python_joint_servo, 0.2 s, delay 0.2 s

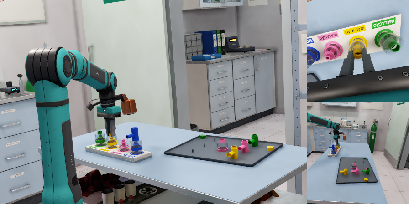R joints -29 -3 111 0 72 34, 541 271 88, 0 0 -100, 8 100 0, 19. Camera -708 -1081 530, 74 65 -17, 65 -76 -8
arm.servo_j([-0.515, -0.057, 1.934, -0.003, 1.257, 0.598])
arm.gripper.move(0.019)

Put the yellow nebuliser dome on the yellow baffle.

arm.servo_j([-0.515, -0.055, 1.933, -0.003, 1.259, 0.605])
arm.gripper.move(0.032)
